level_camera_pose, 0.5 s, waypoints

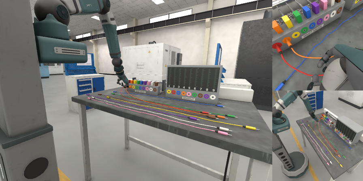R -127 182 1081, -42 73 54, 85 52 -4, 12, tips 17 28 106, 17 66 108, 6 43 74. Base. Camera 260, 0 20 98, 100 0 0
R468546520458573554585552496012t500500500i500500500m500500500 B500500500

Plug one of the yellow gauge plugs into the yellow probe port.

R460547507459585533588527539012i499501500
